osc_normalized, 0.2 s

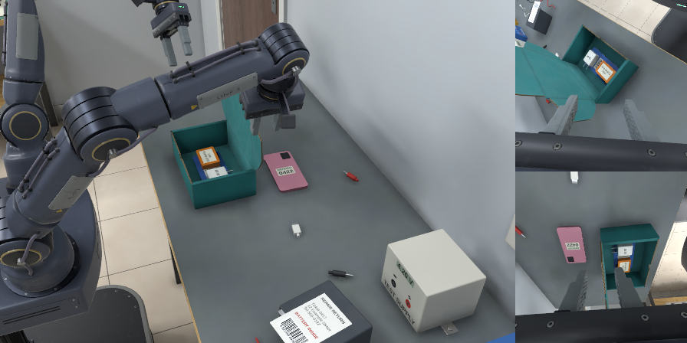R 556 -190 240, 0 42 -91, -100 1 0, 35. L 469 213 228, 2 -70 -71, -50 61 -61, 60. Base. Camera 268 -1021 810, 24 75 -61, 94 -33 -2

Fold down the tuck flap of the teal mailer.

[0.000, 0.000, 0.000, 0.000, 0.000, 0.000, 0.37, 0.153, -0.112, 0.093, -0.256, 0.370, 0.288, 0.35, 0.000, 0.000, 0.000]
